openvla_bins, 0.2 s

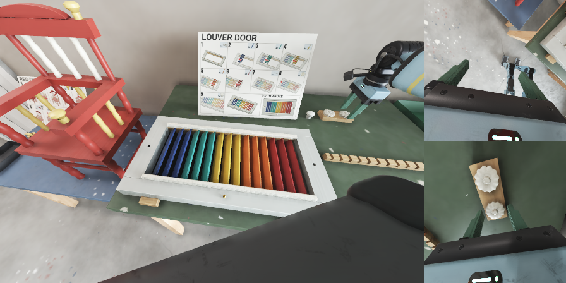R 557 -125 582, 0 63 77, 13 -77 63, 52. L -396 123 197, 0 63 77, 96 -22 18, 110. Base. Camera 1259, 0 -63 -77

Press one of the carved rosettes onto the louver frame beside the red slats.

128 131 132 128 128 128 29 128 128 128 128 128 128 255 128 128 128
